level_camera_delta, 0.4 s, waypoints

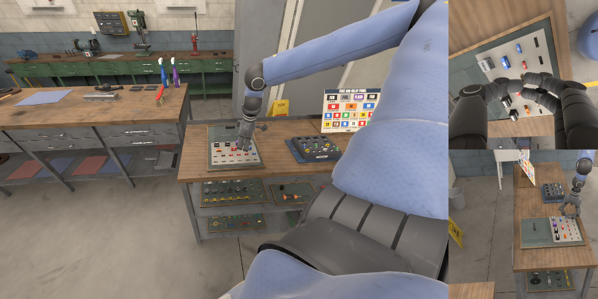R 101 524 642, -4 99 15, -30 13 -94, 0, tips 0 -11 158, 15 9 160, -15 6 159. Base. Head -37 40. Camera 612, 0 65 76, 100 0 0

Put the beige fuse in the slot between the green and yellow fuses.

R570500510497500499501t500503499i500496498m500499499 B500501500 E501500
